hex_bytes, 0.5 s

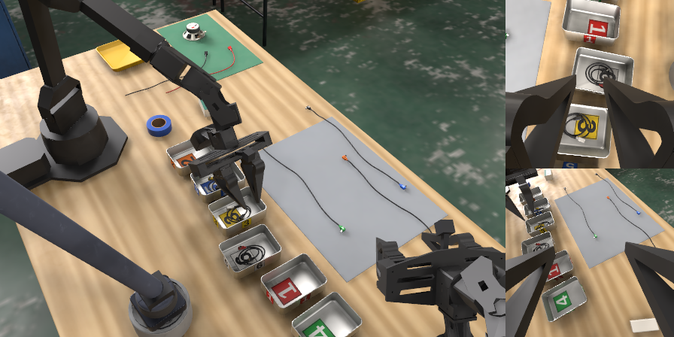R 204 525 341, -18 58 79, 98 7 17, 66. L -7 638 506, 32 80 -51, -80 -6 -59, 26. Camera 1594, 0 74 67, 100 0 0

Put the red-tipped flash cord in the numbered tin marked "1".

80080080080080080000077F808AC47BD6568C29CD
